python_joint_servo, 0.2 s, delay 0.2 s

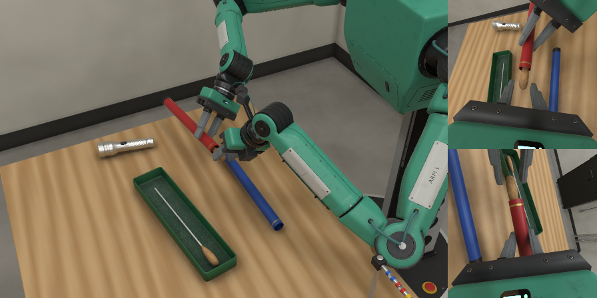R joints 66 44 -83 120 -148 54 -14, 592 -71 929, 62 43 -65, 72 1 69, 27. L joints 40 28 -44 117 -132 81 -31, 572 45 948, 40 -49 -77, -91 -9 -41, 35. Torso joints 639. Camera 877 1006 1843, -23 -72 -65, -94 33 -3
right.servo_j([1.144, 0.767, -1.455, 2.097, -2.577, 0.949, -0.237])
right.gripper.move(0.027)
left.servo_j([0.705, 0.488, -0.765, 2.046, -2.308, 1.418, -0.545])
left.gripper.move(0.035)
torso.move(0.639)

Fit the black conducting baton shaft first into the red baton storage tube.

right.servo_j([1.145, 0.767, -1.455, 2.097, -2.577, 0.950, -0.238])
right.gripper.move(0.000)
left.servo_j([0.698, 0.579, -0.706, 2.067, -2.218, 1.404, -0.594])
